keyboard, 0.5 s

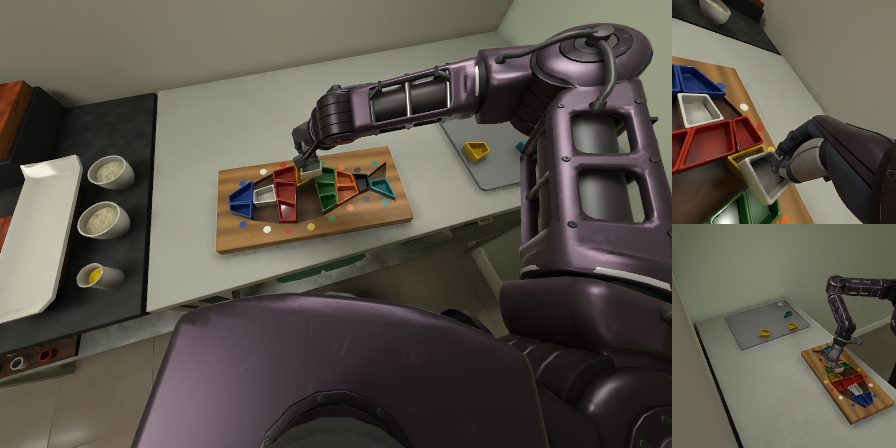R -64 413 353, 0 100 3, -62 -2 78, 0, tips 12 34 105, 19 46 105, 6 44 106, -8 36 47, -18 35 43. Base. Camera 501, 0 91 41, 100 0 0

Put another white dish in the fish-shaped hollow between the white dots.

> a95 f7 s9 q2
